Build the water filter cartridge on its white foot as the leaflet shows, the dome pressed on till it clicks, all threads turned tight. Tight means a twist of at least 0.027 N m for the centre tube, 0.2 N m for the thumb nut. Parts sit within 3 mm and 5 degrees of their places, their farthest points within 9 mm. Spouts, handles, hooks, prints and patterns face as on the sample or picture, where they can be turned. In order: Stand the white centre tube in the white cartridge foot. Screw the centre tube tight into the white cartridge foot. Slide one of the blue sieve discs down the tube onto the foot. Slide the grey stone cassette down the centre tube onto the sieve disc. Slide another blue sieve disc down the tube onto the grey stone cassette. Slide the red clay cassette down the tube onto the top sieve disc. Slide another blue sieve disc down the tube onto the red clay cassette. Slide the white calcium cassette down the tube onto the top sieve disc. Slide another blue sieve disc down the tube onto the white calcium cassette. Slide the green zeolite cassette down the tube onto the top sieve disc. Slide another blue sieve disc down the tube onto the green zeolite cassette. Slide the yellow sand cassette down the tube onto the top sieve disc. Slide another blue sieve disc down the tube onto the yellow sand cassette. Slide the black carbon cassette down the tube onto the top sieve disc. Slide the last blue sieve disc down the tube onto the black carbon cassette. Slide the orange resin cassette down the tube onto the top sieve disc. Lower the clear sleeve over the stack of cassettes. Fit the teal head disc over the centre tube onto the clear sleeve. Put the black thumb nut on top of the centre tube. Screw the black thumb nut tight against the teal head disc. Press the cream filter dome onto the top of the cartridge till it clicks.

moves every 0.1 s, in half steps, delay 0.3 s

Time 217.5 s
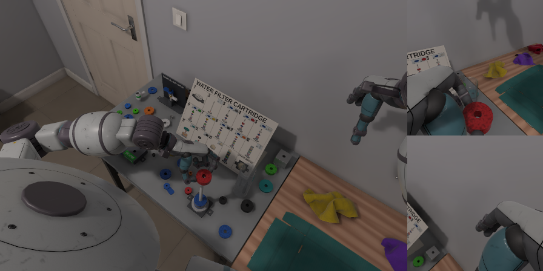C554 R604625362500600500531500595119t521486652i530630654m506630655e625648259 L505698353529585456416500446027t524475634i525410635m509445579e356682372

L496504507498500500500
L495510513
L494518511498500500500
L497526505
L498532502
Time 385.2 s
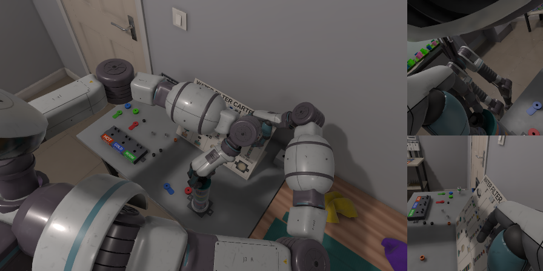C554 R551706402459588478454501589039t522517645i522598646m509554593e569681284 L505701353496600498584504554024t522465653i534420655m509420655e433644408

hold
Lt500493499i499504499m500504499
Lt500498499i500501499m500501499
L498496498500496500500t500500499i500500499m500499500
Lt500501500i500499500
L498498500500494500500m500499500
L500498500500490500500t500501500i500499500m500499500e493496505
L500500500500478500500t500502500i500497500m500497500e485500511
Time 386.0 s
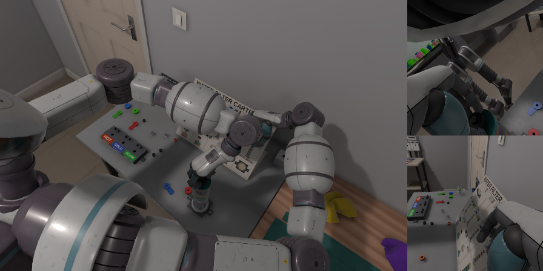C554 R551706402459588478454501589039t522517645i522598646m509554593e569681284 L505701353496600498583504555026t522466653i535419655m509419655e432644408

L500500500500446500500t500506500i499492500m500494500e459508530
L498502502498412500500t500505500e425518551
L497500505498394500500t500503500i499496500
L495498503498392498500i500500499e393508560
L498498502498392498500
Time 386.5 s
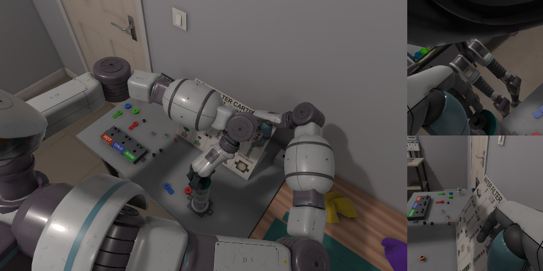C554 R551706401459588478454501589039t522517645i522598646m509554593e569681284 L506701353497600498570504572033t521469653i534415655m509415655e428644411

L498498500498392498500i500501500e391478550
L498500500497402497500
L498498500497414495500e424446530
L498498500498422498500
L498498500498432498500
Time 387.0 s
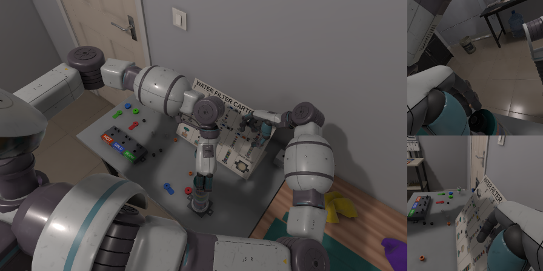C554 R551706402459588478454501589039t522517645i522598646m509554593e569681284 L505701353499600497480502598040t521472653i534412654m509412655e403643425

L500498500498440498500
L498500498500446498500e483456502
L498500498500446498500e485510505
L498502498500440498500e482572508
L498500502500436498500e491582504
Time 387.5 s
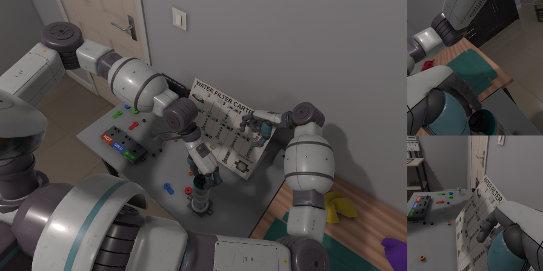C554 R551706402459588478454501589039t522517645i522598646m509554593e569681284 L505701353502600498423503563040t521472653i534412655m509412655e390626430

L500498502502434498500
L502500498502428498500
L503498495502420498500
L503500497502410498500e575528474
L502500498504400501500
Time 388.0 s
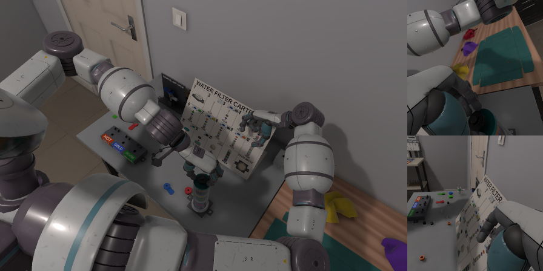C554 R551706402459588478454501589039t522517645i522598646m509554593e569681284 L505701354503600499401503513040t521472653i534412655m509412655e388637431

L502500498504394501500e618524448
L502500498504392501500
L501498496506414501500e598530444
L499500496505456503500
hold
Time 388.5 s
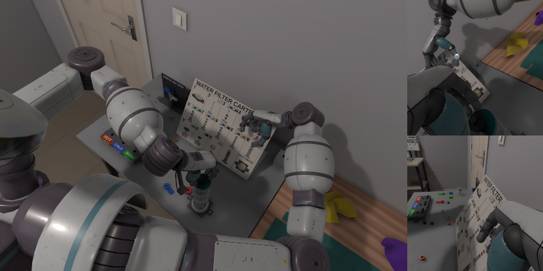C554 R551706402459588477454501589039t522517645i522598646m509554593e569681284 L505701353504600501424503435040t521472653i534412655m509412655e407646423

L498500502
hold
hold
hold
L502502500
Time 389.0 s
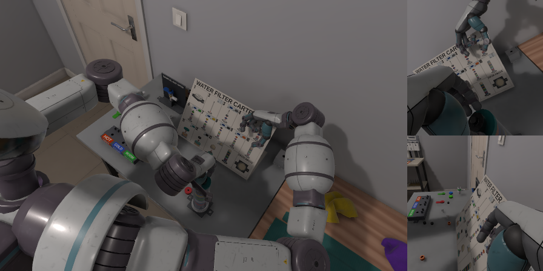C554 R551706402459588478454501589039t522517645i522598646m509554593e569681284 L505701353502600504455504411040t521472653i534412655m509412655e420650416

hold
L500502502
hold
hold
L500500498500508500500t500499500i500502500m500503500
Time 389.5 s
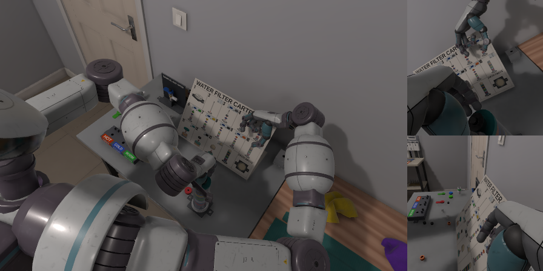C554 R551706402459588478454501589039t522517645i522598646m509554593e569681284 L505701353502600504455505411040t521472653i534412655m509412655e420650416

L498500498500522500500t500495500i500506500m500506500
L498500500498556500500e443472537
L498500502498588500500t500496500i500506500m500506500
L495498505498606500500t500496500i500506500m500506500e383464556
L495498505498608500500i500506500m500501500
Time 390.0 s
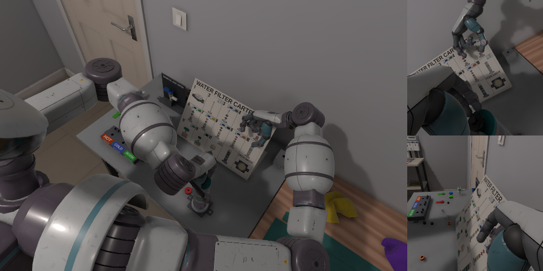C554 R551706401459588478454501589039t522517645i522598646m509554593e569681284 L505701353502600505448505414036t521471653i534415655m509414655e418649417

L498498502497600497500t500498500i500502499m500502499e400470537
L500500500496590499500t500494499i499505498m499504498
L500500502496582499500t501489497i498508497m499507497
L500498502496570499500t501488497m499507497e469456510
L499498504496562499500t501487497i499510498m500508498e487446503
